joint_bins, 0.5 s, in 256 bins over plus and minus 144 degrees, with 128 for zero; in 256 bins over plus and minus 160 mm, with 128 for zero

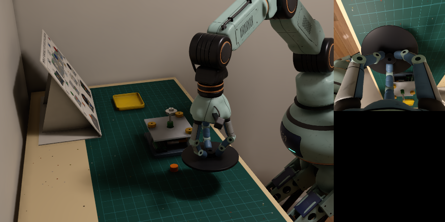R joints -40 39 58 -8 76 78, 467 392 101, -1 -2 -100, 81 -59 0, 25, tips 0 -20 146, 18 10 146, -17 11 146. Torso joints 187. Base. Camera 779 1306 621, -20 -90 -40, -97 23 -3

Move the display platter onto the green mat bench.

127 134 127 128 123 133 18 128 128 128 128 128 128 128 128 128 128 128 128 128
